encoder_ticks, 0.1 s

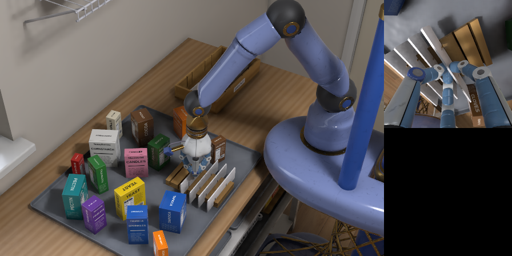R joints -53 30 -11 117 10 33 95, 351 286 69, 0 1 -100, 50 -87 -1, 0, tips 0 -6 146, 9 6 146, -6 3 146. Torso joints 574. Base. Camera -265 1335 1273, 39 -65 -65, -85 -52 1
1442,2384,1926,3384,2166,2426,3132,0,0,-6,146,9,6,146,-6,3,146,574,0,0,2048

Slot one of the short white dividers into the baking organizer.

1436,2363,1919,3379,2158,2453,3139,0,0,5,140,-5,-3,136,9,-5,136,573,0,0,2048
